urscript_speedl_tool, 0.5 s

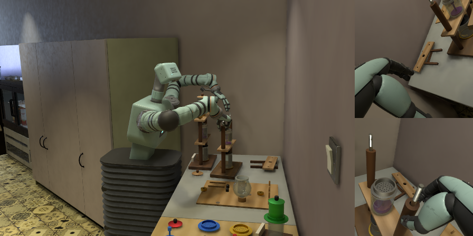R 223 439 1869, -7 89 46, 98 -1 18, 8, tips 12 26 104, 13 54 105, 5 37 53. L 261 411 2303, 0 100 0, -70 0 71, 81, tips 12 10 103, 18 -89 104, 4 -87 105. Base. Camera 697, -1 20 98, 100 3 0

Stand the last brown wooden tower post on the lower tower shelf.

speedl(in_tool([0.000, 0.000, -0.004, 0.00, 0.00, 0.00]), a=5) # right
rq_move(227) # right
set_thumb([-0.002, -0.018, 0.004]) # right
set_index([-0.002, 0.018, 0.004]) # right
set_middle([0.000, 0.000, 0.000]) # right
speedl(in_tool([0.005, -0.044, 0.019, 0.00, 0.00, -0.03]), a=5) # left
rq_move(32) # left
set_thumb([0.000, -0.017, 0.002]) # left
set_index([0.000, 0.017, 0.003]) # left
set_middle([0.000, 0.013, 0.000]) # left
set_base([0.000, 0.000, 0.000])
